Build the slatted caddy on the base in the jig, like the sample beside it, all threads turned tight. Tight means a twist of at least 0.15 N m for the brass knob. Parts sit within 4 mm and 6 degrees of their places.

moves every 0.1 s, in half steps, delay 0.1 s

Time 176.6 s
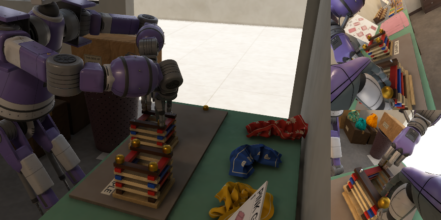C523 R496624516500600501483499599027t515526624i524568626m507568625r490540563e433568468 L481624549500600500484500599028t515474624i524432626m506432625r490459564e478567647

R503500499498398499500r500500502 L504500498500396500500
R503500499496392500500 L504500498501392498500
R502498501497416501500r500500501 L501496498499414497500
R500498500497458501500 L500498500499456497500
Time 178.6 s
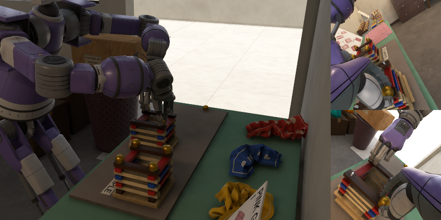C523 R496624516500600499534501594017t514531624i525563626m506564625r490540559e426566460 L482624549500600501534499594018t515469624i524436626m506436625r490460559e480567642

R499500497500588500500 L500500500500586500500e523506442
R498500499501580498500 L500498500500578500500r500499498
R497500501501574498500r500501498e484494488 L500498500500576500500
R499500502500578500500e489538496 L500500500500580500500t502479492i498514495m499511495
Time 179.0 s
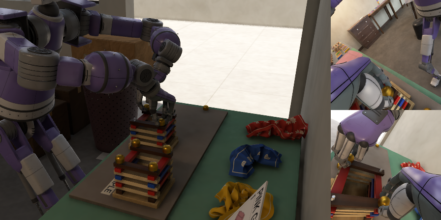C523 R496624516499600499577501563017t515531624i525563626m506563625r490541557e421561456 L482624549500600500577500563018t515469624i524436626m506436625r490458557e483569633

R500500500500584500500e497560505 L500498500501584498500t502484495i499511496m499508497r500499499
R502500501501594498500 L500498500501592498500t502482494i498512496m500509496
R502500501499602497500 L501500498500600500500t502483495i498511497m500508497e511492411
R502498501499590497500 L500498500500588500500
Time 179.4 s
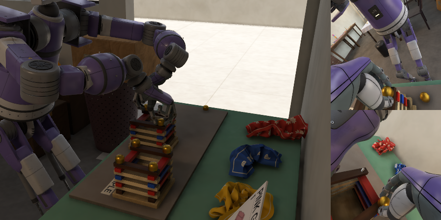C523 R495624516499600500600501504017t515531624i525563626m506563625r490542556e421569457 L482624549500600499600500503018t515469624i524436626m506437625r490457556e487569617

R503498499499548497500 L500498500501546498500t502480493i498513496m500509496
R503498499500514500500 L500500500501512498500t501481494i498512496m500508497
Lt501482494i499511496m500507497
hold
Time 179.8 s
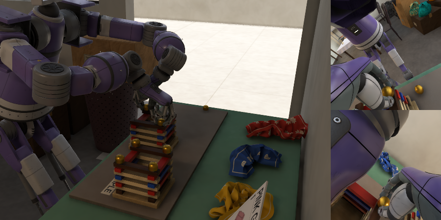C523 R496624516500600501596500473017t515531624i525562626m506563625r490542556e426573462 L482624548500600500596500473018t515470624i524437626m506437625r490457555e488568608

hold
Rt503516495i498491497m500494497 L500498500t501490497i499506498m500504498
R500496500500492500500t500502500i500499500m500499500 L500496500500494500500t500499500i499500500m500501500
R500498500499454502500t500499500i500501500m500501500 L499496502500456500500t500501500i499499500m500499500
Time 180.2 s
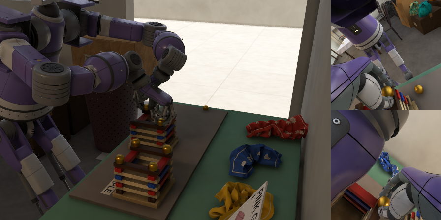C523 R496624516500600500596500474017t515530624i525563626m506563625r490542556e426572462 L482624548500600500596499474019t515470624i525436626m506437625r490457555e488568608

R500498500499414502500t500499500i500501500m500501500e460476465 L499498502500414500500t500501500i499499500m500499500e495504571
R498500499500400500500t500499500i500502500m500502500 L501500503500400500500t501502500i500498500m500498500
R497500501502402501500t499498500i500502500m500503500e481452477 L502500501499404502500t501502500i500497500m500498500
R498502499502410501500t499496499i500504499m500504499e499444490 L500502500499410502500t500502500i500497500m500498500e484498581
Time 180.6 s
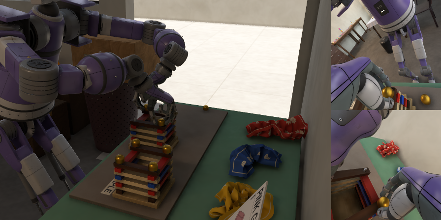C523 R496624516499600499595501531022t515528625i525566626m506565625r490542556e420569456 L482624549501600501595499531024t515472624i524434626m506434625r490457555e487569620

R502498497501418498500t500497499m500503499 L499500502500416500500t500501500i500497500r500500501
R502498497501424498500i500502500 L499498502498424499500t500501500i500499500r500501505
R500502500502420501500i499501500m500499500r500499504 L499500502498420499500r500502507
R502500501502412501500t500501501i499500500m500499501r500498506 L500500500500414500500r500503507e479482559
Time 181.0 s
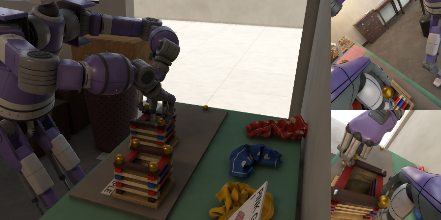C523 R496624515500600499560501580029t515525624i525569626m506569624r490542556e421563456 L482624549501600501560499580027t515474624i524431626m506433625r490458558e483568635

R502500501500408500500i499499500r500498507 L499500502500410500500m501499500r500501505
R502498501500410500500r500499506e558510555 L497500501499412502500r500500504
R502498501500414500500 L497500501499416502500e483522525
R502500501500408500500 L498500499500408500500e482560510
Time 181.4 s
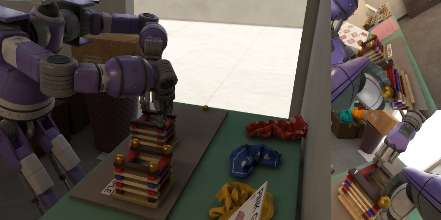C523 R496623516500600500500500600027t515526625i524568626m506568625r490540564e430568465 L482624549500600501500499600028t515474624i524431626m506432625r490460565e479565645

R502502501500400500500r500500501 L500500500500398500500e489570491
R502500501498394499500 L501500498498392499500
R502500501498390499500 L501500498499390497500
R500498500497416501500 L501498498499416497500
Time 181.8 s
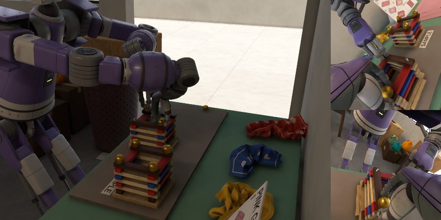C523 R496623516500600501432499573027t515526625i524568626m506568625r490540566e444567484 L481624549499600500433499574028t515474624i524431626m507431626r490459566e477577644

R500500500497462501500 L501498498501460498500
R500500496496492500500
hold
Rt500502500i500498500m500499500 L502502501500500500500i500502500m500501500
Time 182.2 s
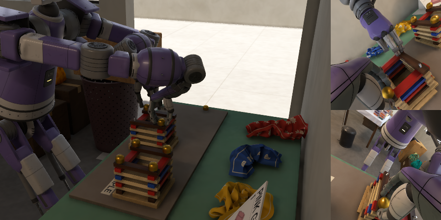C523 R496623516500600500415500552027t515526625i524568626m506568625r490540566e449566497 L482623549500600500415500552028t515474624i524431626m507431626r490459566e479582635

R502502501t500506500i500494500m500495500 Lt500495500i500506500m500506500
R502504501t500506500m500495500 L500504500i500506500
Rt500506500i500494500m500497500 Li500507500m500506500
Rt500506499i499496499m500497499 Lt500499500i499503499m500501499
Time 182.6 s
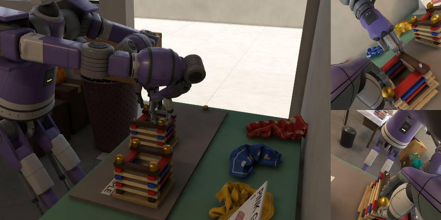C523 R496624516500600500415500552020t515530625i524564626m506566626r490540566e449566497 L482624549500600500415500552021t515471625i524436626m507435626r490459566e479582636

R501502498498528499500t501516495i498491497m500492497r500501498 L499502502502528501500t501489497i498507498m499506497r500500498
R501502498498572499500t502525490i497487495m500487494r500500497e466506412 L499504502502572501500t503479493i498511496m499510495r500500497e487464557
R499502497501600498500t503526489i497485495m499486494r500500497 L499502502502602501500t503474490i498515495m499513495
R498502499501608498500r500500497e432508380 L499502502500610500500r500500497e489446549
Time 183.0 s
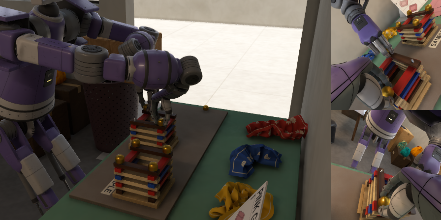C523 R496624516500600498436501577017t515532624i524564626m506565625r490540563e446567489 L482624549500600501436499577018t515469624i524436626m506436625r490459564e478579641

R499500497503604499500r500500497 L499502502499604502500i497516495m500513495r500500497e502436524
R498500499503596499500i498485495 L501500503499592502500e512444500
R500500500501590498500r500501497 L502500501499586502500r500500497
R500500500501588498500 L502500501499588502500
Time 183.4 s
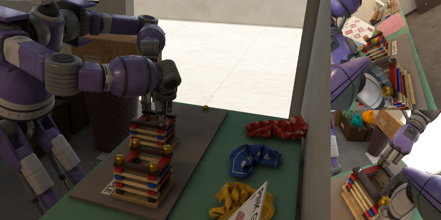C523 R496624516500600499505501600017t515532624i524564626m505564625r490540560e433568467 L482624549501600501504499600017t515469624i524436626m506437625r490459561e478567646

R501500498500590500500e450474451 L502500501499590502500
R501500498500588500500m501488495r500501498 L500500500500588500500t502476491i498516494r500499497
R500500500501582498500 L500500500500582500500
R500500500501578498500e481480484 L500500500500580500500e520504435
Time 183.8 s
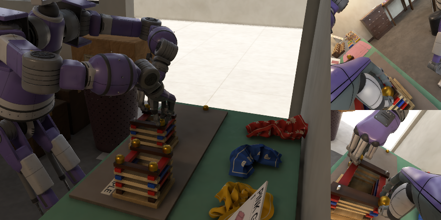C523 R496624516499600499564501577017t515532624i525564626m506564625r490542557e423563457 L482624549500600500563500577017t515469624i524437626m506437625r490459557e482568638

R499500502500580500500r500501499e488518493 L500500500500580500500r500499499
R499500502500584500500e493554503 L500500500501584498500
R500500500501592498500 L500500500501590498500
R503500499500600500500 L500500500501598498500
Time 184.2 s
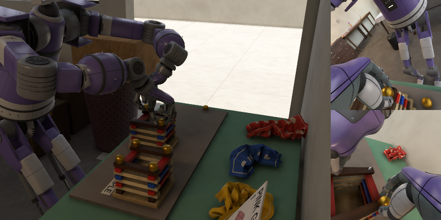C523 R495624516499600500598501519017t515532624i525563625m507564625r490543556e420569456 L482624549500600500598500518017t514469624i525437626m506437625r490458556e487569619

R503498499500596500500 L500500500500594500500e507492418
R503498499499562497500 L500500500502560501500
R503498499498522499500
hold
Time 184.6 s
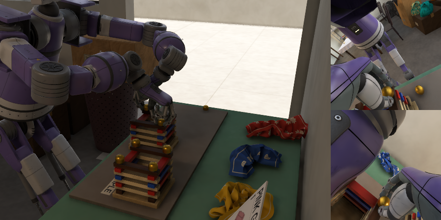C523 R496624516500600501596500474017t515531624i525563625m507563625r490543556e425572461 L482624548500600500596500473017t514469624i525438625m506437625r490457556e488568608

hold
Rt503519494i497490497m499492497 L500498500500500500500t502482494i497510497m500508497
R501496498500492500500t501506498i499497499m500498499 L500498500500492500500t501495499i499503499m500503499
R501498498500454500500t500499500i500501500m500501500 L500498500500454500500t500501500i500499500m500499500
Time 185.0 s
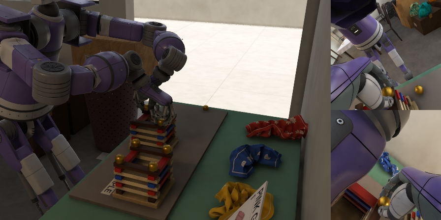C523 R496624516500600500596500474017t515531624i525563626m506564625r490543556e426572462 L482624548500600500596500473018t514470624i524437626m506437625r490457556e488568607

R501498498499414502500t500499500i500501500m501501500 L501498503498414499500t500501500i501499500m500499500
R500498500499404502500t499499500i500502500m500502500e468470467 L501498503500404500500t500502500i500499500m500498500e493502586
R498500499502406501500t499498500i500502500m500503500e483448478 L501500503500408500500t500502500i500498500
R499500497502416501500t499497500i500503500m500504500e498448492 L500500500500416500500t500503499i500497499m500498499
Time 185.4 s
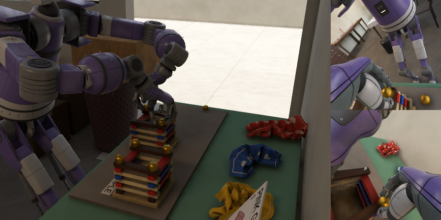C523 R495624516499600499593502538023t515528624i525566626m506567625r490543556e420565456 L482624549501600500593499537023t514472624i525435626m506434626r490457556e486569624

R502498497503420499500 L500500500498420499500t500502500i500497500m500498499
R503500499502424501500m500501500 L499502502497424501500
R503500499500422500500t500499500m500499500r500498504 L500500500499420502500t501501500i499499500r500501504
R502498501501414498500i499500500r500499505 L500500500500414500500r500501505
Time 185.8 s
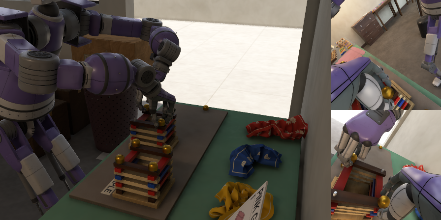C523 R496624516499600499562501578028t515526624i525568626m507569625r490543556e421563456 L482624549500600500562499579028t514474624i525432626m506432625r490458556e483568635

R500500500502410501500r500499505e545522541 L499500502500412500500m500500501r500501505e481480552
R500500500500410500500r500499505 L499498502500412500500t500500501r500501506
R502498501500412500500r500499505 L497500501500414500500r500501505e484514527
R502500501500408500500 L496500500500410500500e482552515
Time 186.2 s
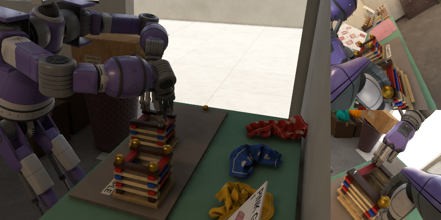C523 R496624516500600500503500600027t514526624i524568626m507568625r490541563e430568464 L482624549501600501503499600028t515475624i524432625m506432626r490459563e479565645

R502502501500402500500 L498502499500402500500e489568496
R502502501498394499500 L501500498498394499500r500500501
R503500499498392499500 L503500499498390499500
R500498500497412501500 L503498499499410497500
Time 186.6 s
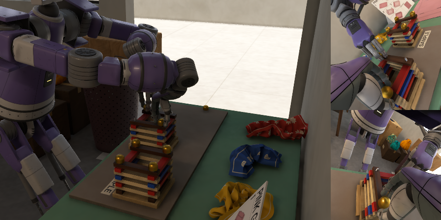C523 R496624516501600501434500575027t514526624i524568626m507568625r490541566e443568483 L481624549499600501435499576028t515475625i524432625m506432626r490460566e477577644

R500498500496454500500 L501498498501452498500
hold
hold
hold
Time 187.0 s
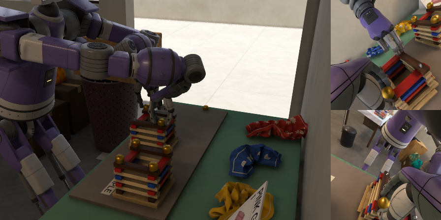C523 R496623516500600500415500552027t514526624i524568626m507568625r490541566e449566496 L482624549500600500415500552028t515475625i524432625m506432626r490460566e479582635

R500502500t501505500i500493500m500495500 L502502501t500493500i500505500m500506500
R500504500 L500504500
Rt500505500i500493500m500495500 Li500505500m500506499
R501502498500508500500t500500499i499497499m500499499 L499502502500508500500t501495498i499502499
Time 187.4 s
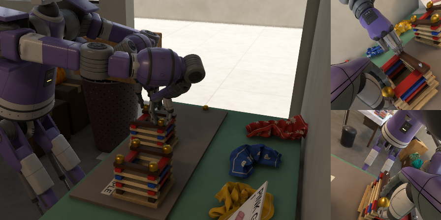C523 R496624516501600500415501552021t515529625i525564626m507565626r490541566e449567496 L482624549500600500415500552021t514471625i524435626m506435626r490460566e479582635

R501504498500546500500t501510497i498493497m499494497r500500499e483500450 L499504502500546500500t502485495i498507498m500508497r500500498
R499504497500586500500t502520494i498488496m499490496r500500497 L500504500502586501500t503476491i498512496m499512495r500500497
R499500497500604500500t503526491i497484495m499486495 L499502502502604501500t502473490i498514496m499513494
R499500497503604499500r500500497e433510390 L499502502499606502500t502474490r500500497e496442537
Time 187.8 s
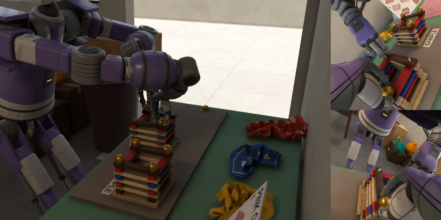C523 R496624516500600499444501583018t514531624i524563625m506565625r490541564e445567486 L482624549500600502444499583018t516468624i524435625m506436625r490460564e477578642

R501500498503598499500r500500497 L500502500498598503500r500500497e510432511
R501500498501592498500 L502500501499588502500i498514495
R501500498501590498500r500500497 L502500501499586502500r500500497
R501500498501590498500e443482443 L502500501499588502500
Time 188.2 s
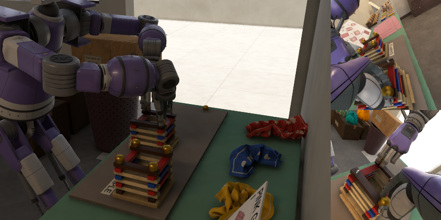C523 R496624516500600499510501599017t515531624i524563626m506564625r490541560e432568466 L482624549500600501511499599017t515468624i524435625m505437625r490460561e478567646

R502500497500592500500r500501497e455460455 L503500499500590500500
R500500496501588498500 L501500498500586500500r500499498
R499500497501580498500 L500500500500580500500e521504441
R499502497500574500500r500501498e486486489 L500500500500576500500
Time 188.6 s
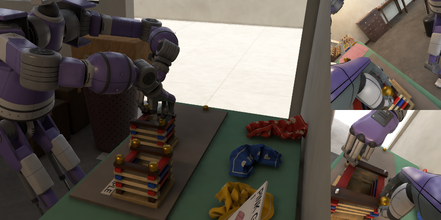C523 R496624516499600499568501573017t515531624i524563626m506564625r490542557e422561457 L482624549500600500568500573017t515468624i524436625m505437625r490459558e482569636

R498502499500578500500e490532497 L500500500500578500500t502475491r500499498
R501500498501586498500e493564503 L500500500500584500500
R501500498501596498500 L500500500501592498500
R501500498498604499500 L500500500501600498500
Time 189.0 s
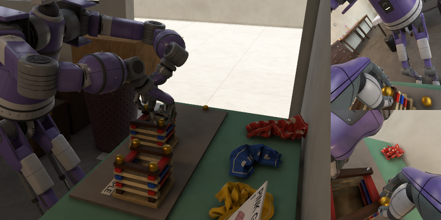C523 R496624516499600501597501523017t515531624i524563626m506564625r490543556e420566456 L482624549500600500598500522017t514468624i524436625m505437625r490458556e486570622

R501500498498588499500 L500500500500586500500
R501498498499546497500 L500500500500546500500e504492463
R501498498498514499500
Rt501525490m500489495r500501500
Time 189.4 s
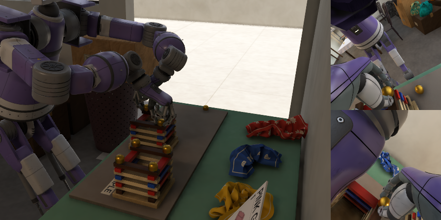C523 R496624517500600501596500473017t515531624i524562626m506563625r490543556e426571462 L482624548500600499596500473017t514468624i524436625m505437625r490458556e488569608

hold
Rt500514495i499492497m500494497 Lt501485495i499507498m501507497
Rt500502500i500499500m500499500r500499500 L499498502t500499500i500501500m500501500
R501498498502478501500t500499500i500501500m500501500 L499498502500480500500t500501500i500499500m500499500
